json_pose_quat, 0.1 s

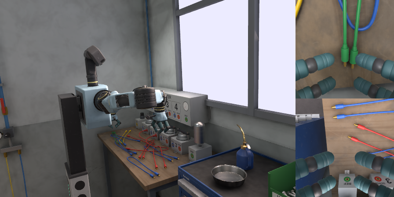R 358 -256 241, -1 0 -100, 0 100 0, 23, tips 19 -20 109, 19 20 109, -19 20 109, -19 -20 109. L 341 640 53, 0 0 -100, -99 15 0, 23, tips 19 20 109, 19 -20 109, -19 -20 109, -19 20 109. Base. Camera -238 -1372 674, 42 89 -17, 90 -44 -7
{"right": {"position": [0.358, -0.256, 0.241], "rotation": [0.004, 0.000, -1.000, -0.001], "gripper": 0.023, "thumb": [0.019, -0.020, 0.109], "index": [0.019, 0.020, 0.109], "middle": [-0.019, 0.020, 0.109], "ring": [-0.019, -0.020, 0.109]}, "left": {"position": [0.341, 0.640, 0.053], "rotation": [0.000, -0.653, 0.757, 0.000], "gripper": 0.023, "thumb": [0.019, 0.020, 0.109], "index": [0.019, -0.020, 0.109], "middle": [-0.019, -0.020, 0.109], "ring": [-0.019, 0.020, 0.109]}, "base": [0.000, 0.000, 0.000]}

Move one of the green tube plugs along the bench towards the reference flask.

{"right": {"gripper": 0.024, "thumb": [0.019, -0.020, 0.110]}, "left": {"position": [0.345, 0.629, 0.027], "rotation": [-0.006, -0.656, 0.755, -0.004], "middle": [-0.019, -0.020, 0.110]}}
